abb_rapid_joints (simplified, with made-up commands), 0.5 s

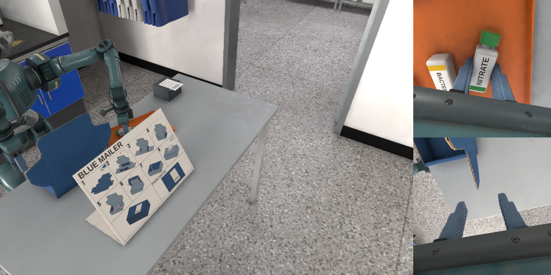R joints 121 11 -116 34 -56 107 -71, 584 -184 256, -5 1 -100, 100 3 -5, 51. L joints 114 50 -123 93 -75 76 -94, 493 299 27, -1 0 -100, -76 65 1, 28. Torso joints 252. Base. Camera 1485 -365 964, -46 60 -66, 79 61 0
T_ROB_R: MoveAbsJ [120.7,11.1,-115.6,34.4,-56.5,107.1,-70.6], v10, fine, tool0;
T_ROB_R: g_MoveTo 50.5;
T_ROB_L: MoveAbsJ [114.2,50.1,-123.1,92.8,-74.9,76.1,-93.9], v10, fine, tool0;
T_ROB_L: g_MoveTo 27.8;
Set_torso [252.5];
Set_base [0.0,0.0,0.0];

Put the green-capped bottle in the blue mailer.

T_ROB_R: MoveAbsJ [120.7,11.0,-115.6,34.1,-56.5,107.2,-70.8], v10, fine, tool0;
T_ROB_L: MoveAbsJ [120.7,41.6,-117.7,90.7,-67.5,84.2,-96.5], v300, fine, tool0;
T_ROB_L: g_MoveTo 12.4;
Set_base [0.0,-0.2,0.0];
